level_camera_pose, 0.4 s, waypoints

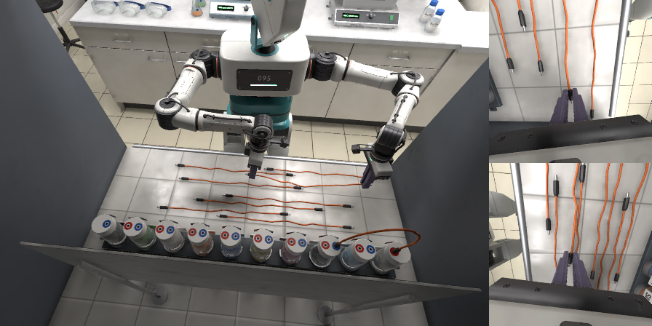R 40 854 516, -9 99 -7, -19 -8 -98, 11. L 474 855 475, 8 99 -8, 0 8 100, 11. Base. Camera 907, 1 83 55, 100 -1 0
R510714379491599493481492402011 L619714369508599492500508600011 B500500500

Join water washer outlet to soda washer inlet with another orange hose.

R508703364510594468456476413000 L612703354486594468471527592000
